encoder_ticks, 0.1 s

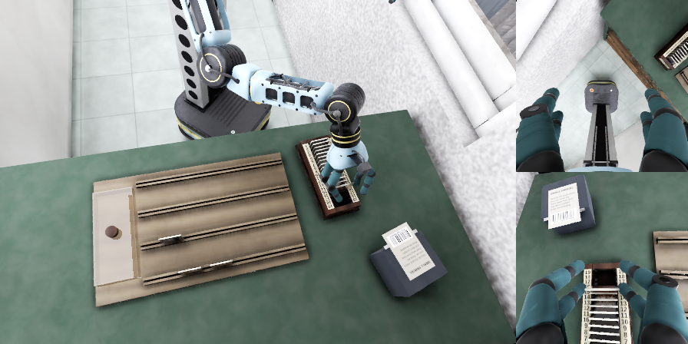R joints 41 28 -14 74 13 -80 136, 660 -414 105, 51 -28 -81, -64 -75 -14, 46, tips 19 -31 131, 19 31 131, -19 31 131, -19 -31 131. L joints 120 6 -99 65 -61 98 -32, 494 -4 336, 0 0 -100, 0 -100 0, 112, tips 19 66 131, 19 -66 131, -19 -66 131, -19 66 131. Torso joints 678. Base. Camera 556 -771 759, -14 38 -92, 84 54 10
2512,2366,1892,2895,2195,1139,3594,46,19,-31,131,19,31,131,-19,31,131,-19,-31,131,3414,2117,917,2782,1359,3160,1683,112,19,66,131,19,-66,131,-19,-66,131,-19,66,131,678,0,0,2048

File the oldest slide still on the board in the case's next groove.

2499,2369,1895,2897,2195,1149,3595,47,19,-31,131,19,32,131,-19,27,131,-19,-27,131,3414,2117,917,2782,1359,3160,1684,112,19,66,131,19,-66,131,-19,-66,131,-19,66,131,678,0,0,2048
